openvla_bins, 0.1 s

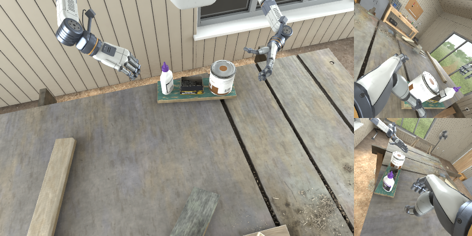R -179 -177 827, 16 39 91, 97 10 -21, 50, tips 15 14 125, 21 79 126, 4 79 125, -12 80 121, -28 82 109. L 311 -237 975, -95 30 8, -22 -82 52, 96, tips 15 34 109, 21 -127 109, 4 -128 110, -12 -128 107, -30 -122 87. Camera 1572, -5 -53 -84

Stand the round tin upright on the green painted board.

128 128 128 128 128 128 134 128 128 128 128 128 128 128 128 128 128 128 128 128 128 128 129 127 127 128 128 128 255 128 128 128 128 128 128 128 128 128 128 128 128 128 128 128
